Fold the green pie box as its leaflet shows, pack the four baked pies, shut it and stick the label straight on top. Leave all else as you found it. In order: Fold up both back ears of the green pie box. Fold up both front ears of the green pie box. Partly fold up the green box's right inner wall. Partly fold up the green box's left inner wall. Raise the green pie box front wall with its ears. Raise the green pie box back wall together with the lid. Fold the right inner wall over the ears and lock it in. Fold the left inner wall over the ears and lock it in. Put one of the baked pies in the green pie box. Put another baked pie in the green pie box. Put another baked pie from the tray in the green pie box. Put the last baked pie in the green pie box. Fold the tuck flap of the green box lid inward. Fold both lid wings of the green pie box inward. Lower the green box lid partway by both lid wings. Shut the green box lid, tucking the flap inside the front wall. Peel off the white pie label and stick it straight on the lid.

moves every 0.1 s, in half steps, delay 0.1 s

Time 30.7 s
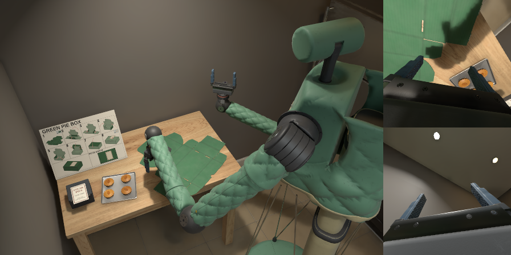C542 R527751631485401505592484464110e651828582 L438844556495600493439492421110e491807445

R446512525512516434500e564464578
R471488546514520441500e563458582
R480480550516522445500e560454583
R483478550517524448500e559448582
R486482545518524449500
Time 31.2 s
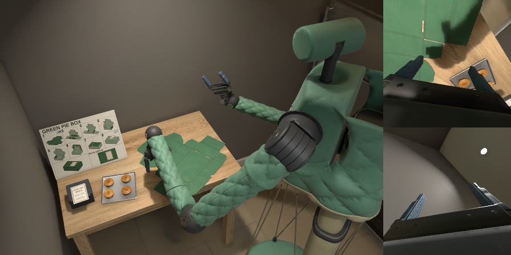C542 R517752641438422503565446447110e670817600 L438843556495600493439491421110e491807445

R490486540518522449500
R489492534517522450500
R484500531516520452500e531446568
R475516526513518452500e518446569
R460536520509514452500e501452566
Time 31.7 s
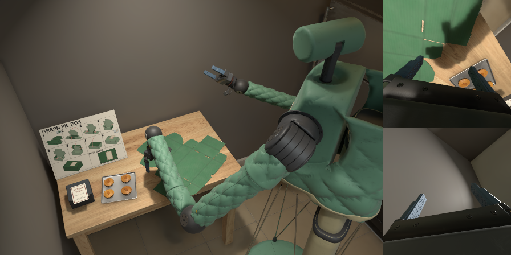C542 R513752651410456508525434429110e682803617 L438843556495600493439491421110e491807445

R441560508502510451500e476464559
R428578493496506452500e455472554
R420592480492500454500e441480548
R424594471491496458500e436484542
R432592464492494461500e436486539 L502498497
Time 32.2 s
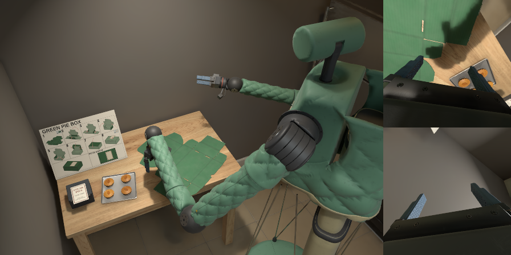C542 R495774650401496512494427431110e673797628 L438844556495600493439491421110e491807445

R440588460492492461500e436484539
R447588458493492462500e436482539
R454586455496492462500e435478536
R461582456498490463500e436478535
R468582456498488463500
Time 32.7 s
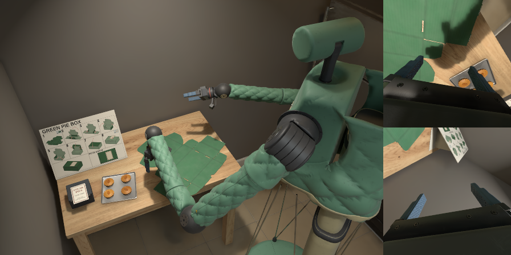C542 R480797640405530505475429434110e659794636 L438843556495600493439491421110e491807445

R475580456499488462500
R483576460502488461500
R490572463502488464500e441474528
R498568466502488464500e442474527
R504566468502488464500e444474525
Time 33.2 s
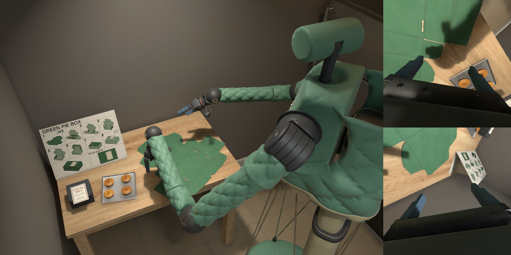C542 R476818630420559495460440431110e646788643 L438843556495600493439491421110e491807445

R507562470504488465500e443474522
R511556476504488465500e444474521
R516552479504488465500e446474519
R520550483505488466500e448476519
R524544488506488469500e452476517
